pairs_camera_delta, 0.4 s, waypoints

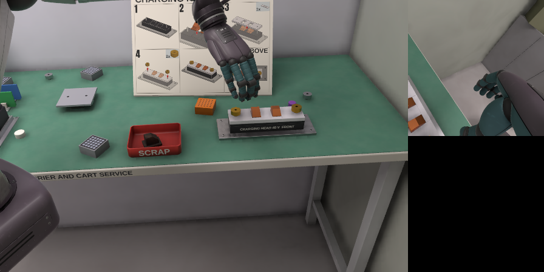R 81 -113 822, 15 77 62, 50 48 -72, 69, tips 15 5 125, 21 89 126, 4 89 126, -12 90 121, -27 88 109. Base. Camera 572, -4 -81 -59

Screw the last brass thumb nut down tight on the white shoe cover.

done
